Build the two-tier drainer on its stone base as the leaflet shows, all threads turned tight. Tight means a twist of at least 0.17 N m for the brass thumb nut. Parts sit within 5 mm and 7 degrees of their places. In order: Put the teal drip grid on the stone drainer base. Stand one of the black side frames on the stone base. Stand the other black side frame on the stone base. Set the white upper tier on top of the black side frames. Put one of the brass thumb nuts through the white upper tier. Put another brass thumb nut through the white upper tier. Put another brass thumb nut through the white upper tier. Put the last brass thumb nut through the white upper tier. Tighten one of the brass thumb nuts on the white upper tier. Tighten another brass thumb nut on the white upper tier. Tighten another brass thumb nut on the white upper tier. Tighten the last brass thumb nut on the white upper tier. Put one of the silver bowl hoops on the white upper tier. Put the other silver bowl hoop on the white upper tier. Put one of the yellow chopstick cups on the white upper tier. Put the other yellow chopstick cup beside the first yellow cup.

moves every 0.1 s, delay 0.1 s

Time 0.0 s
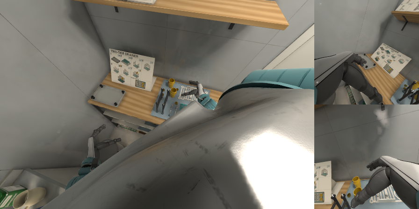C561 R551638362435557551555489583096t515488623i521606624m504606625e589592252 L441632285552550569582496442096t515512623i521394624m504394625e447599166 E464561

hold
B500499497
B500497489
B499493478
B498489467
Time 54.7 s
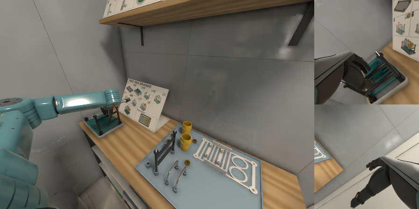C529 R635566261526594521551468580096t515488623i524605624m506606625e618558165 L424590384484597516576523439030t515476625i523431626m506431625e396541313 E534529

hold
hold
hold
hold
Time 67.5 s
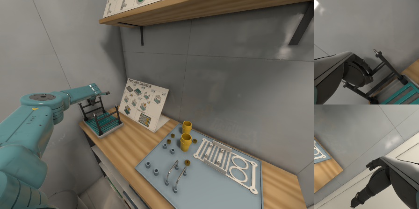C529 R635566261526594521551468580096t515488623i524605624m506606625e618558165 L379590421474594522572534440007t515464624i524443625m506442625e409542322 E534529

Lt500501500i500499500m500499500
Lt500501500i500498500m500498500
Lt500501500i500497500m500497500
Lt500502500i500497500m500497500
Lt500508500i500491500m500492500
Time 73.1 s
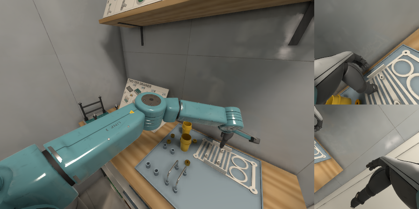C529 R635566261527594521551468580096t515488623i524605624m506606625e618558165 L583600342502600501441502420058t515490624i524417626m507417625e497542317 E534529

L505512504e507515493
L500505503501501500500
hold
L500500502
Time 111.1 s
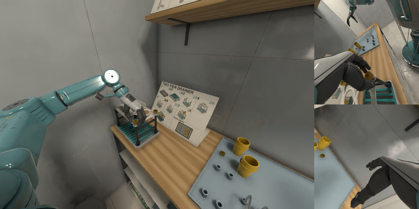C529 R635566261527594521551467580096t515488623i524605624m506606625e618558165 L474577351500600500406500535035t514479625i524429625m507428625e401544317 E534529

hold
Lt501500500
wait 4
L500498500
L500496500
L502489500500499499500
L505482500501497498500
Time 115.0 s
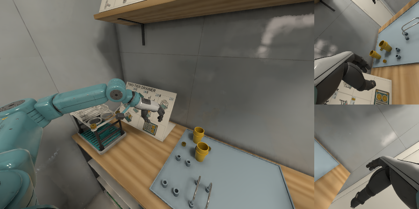C529 R635566261527594521551467580096t515488623i524605624m506606625e618558165 L496575351513596526403517486036t515479625i524428625m507428625e399544315 E534529

L509502507499495500500
L522506515497487498500
L535511522496478497500
L547519520495472495500
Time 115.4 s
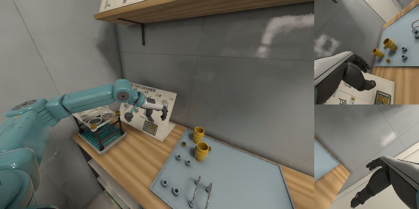C529 R635566261527594521551467580096t515488623i524605624m506606625e618558165 L503577356511596524406518472036t515479625i524428625m507428625e404546319 E534529

L553526513494469494500
L554533503491467495500
L551538494489467497500
L544541487487469500500
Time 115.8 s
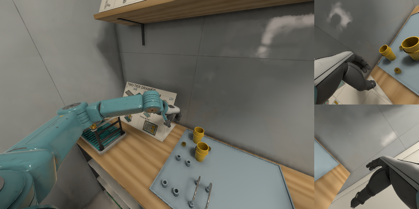C529 R635566261527594521551468580096t515488623i524605624m506606625e618558165 L524588360508598517429517432036t515479625i524428625m507428625e426554329 E534529

L535541483486472503500e561518502
L523536486490480504500e544513498
L513529492494488503500
L505518496
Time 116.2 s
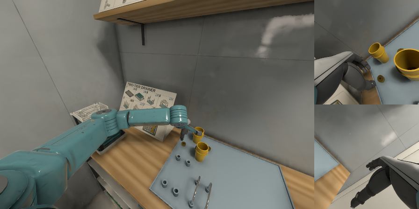C529 R635566261527594521551467580096t515488623i524605624m506606625e618558165 L536604354501600502456502410036t515479625i524428625m507428625e450562331 E534529

L501509499
L500503500500500500500
hold
hold
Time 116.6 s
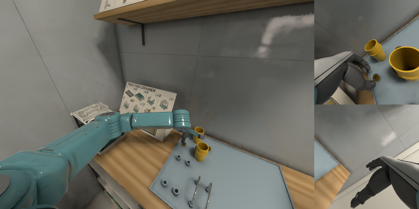C529 R635566261527594521551467580096t515488623i524605624m506606625e618558165 L537608353500600500459500409036t515479625i524428625m507428625e453565330 E534529

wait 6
L501502500
L502504499
L502511499500501500500
L502517499
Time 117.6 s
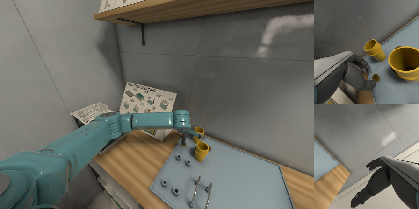C529 R635566261527594521551467580096t515488623i524605624m506606625e618558165 L538609353500600500459500409036t515479625i524428625m507428625e454565330 E534529

L501519500
L501518500
L501513500
L500508500
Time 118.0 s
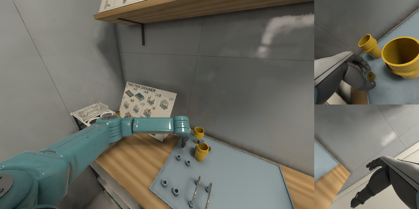C529 R635566261527594521551467580096t515488623i524605624m506606625e618558165 L538616353500600500458500409036t515479625i524428625m507428625e454569329 E534529

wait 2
L500500500
hold
Lt500496500i500503500m500503500
Lt500494500i500505500m500505500
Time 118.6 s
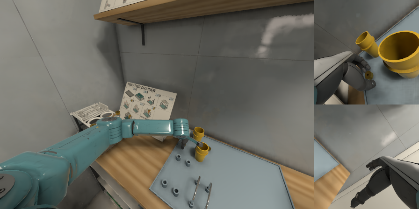C529 R635566261527594521551467580096t515488623i524605624m506606625e618558165 L538618353500600500458500409036t515479625i524428625m507428625e454570328 E534529

Li500505500m500505500
Lt500495500i500505500m500505500
Lt500495500i500505500m500505500
Lt500495500i500505500m500505500
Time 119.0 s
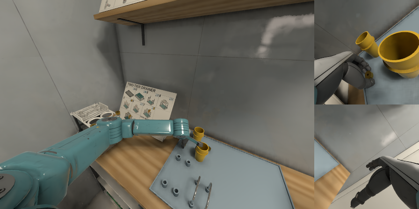C529 R635566261527594521551467580096t515488623i524605624m506606625e618558165 L538618353500600500458500409024t515473625i524434625m507434625e454570328 E534529

Lt500495500i500505500m500505500
Lt500499500i500501500m500501500
Lt500493498i499503499m500503499
Lt501487496i499505498m500505497
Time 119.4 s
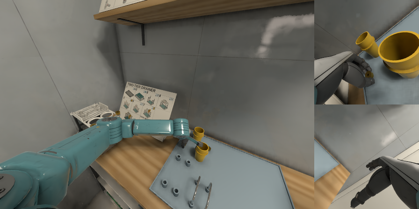C529 R635566261527594521551467580096t515488623i524605624m506606625e618558165 L538618353500600500458500409019t515471625i524437626m507437626e454570328 E534529

Lt501483494i499508497m499508496
hold
Lt501484495i498508498m499508497
Li498508498
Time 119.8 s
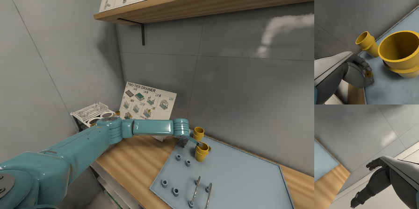C529 R635566261527594521551467580096t515488623i524605624m506606625e618558165 L538619353500600500458500409016t516469624i524438625m506437625e454570328 E534529

Lm500508497
hold
L500498500
L499494500
L493483500
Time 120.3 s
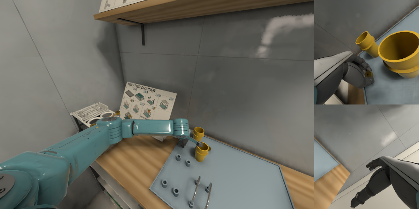C529 R635566261527594521551467580096t515488623i524605624m506606625e618558165 L538618353500600500458500409016t516469624i524438625m506437625e454570328 E534529

L484471500500499500500e486485506
L469460502500497500500e472479507
L455454503500497500500e460476506
L445453505500497500500e451475502
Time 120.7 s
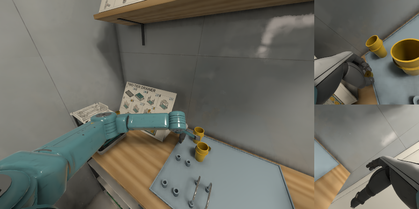C529 R635566261527594521551467580096t515488623i524605624m506606625e618558165 L531607353500600500460500408016t516469624i524438625m506437625e447564331 E534529

L441455508500496500500t500485495
L438458510499496501500
L436462512499497501500
L434466515499497501500
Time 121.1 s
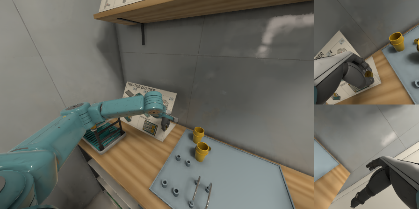C529 R635566261527594521551467580096t515488623i524605624m506606625e618557164 L511590355501600501464501407016t516469624i524438625m506437625e426554329 E534529

L432469518500496500500
L432472520500496500500
L432476521500496501500
L432479523500496501500
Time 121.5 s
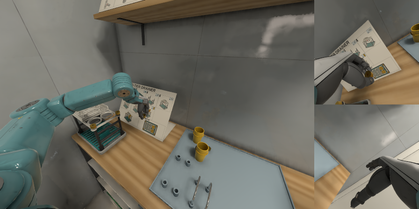C529 R635566261527594521550467580096t515488623i524605624m506606625e618557164 L479575363501600500469501405016t515469624i524438625m506437625e403546318 E534529

L432482525500496500500
L431485527500496500500
L431489529500496501500
L432492532500497501500
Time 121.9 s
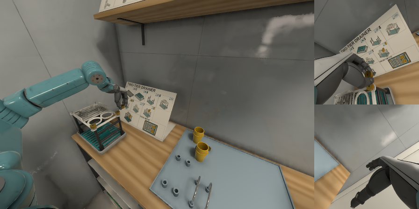C529 R635566261527594521551467580096t515488623i524605624m506606625e618557165 L450567373501600500475500403016t515469624i524438625m506437625e389540305 E534529

L434495534500497500500
L435499536500496500500
L436503537500496501500
L440507539501497501500
